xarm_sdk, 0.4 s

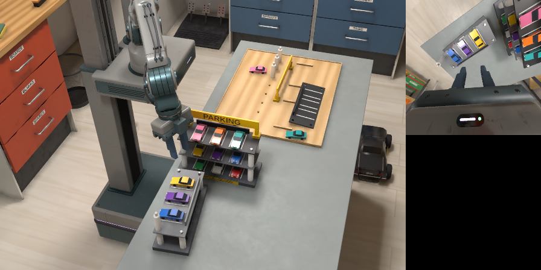R 385 -512 1086, 17 -7 -98, 42 91 0, 34. Base. Camera 800 -1412 2041, -26 69 -67, 95 32 -4
arm.set_servo_cartesian([385.1, -512.0, 1085.8, 179.9, 10.5, 155.4])
arm.set_gripper_position(262)
base.move(0.0, 0.0, 0.0)

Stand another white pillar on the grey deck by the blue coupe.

arm.set_servo_cartesian([400.9, -394.3, 1095.0, 179.5, 10.9, 155.4])
base.move(0.0, -0.1, 0.0)
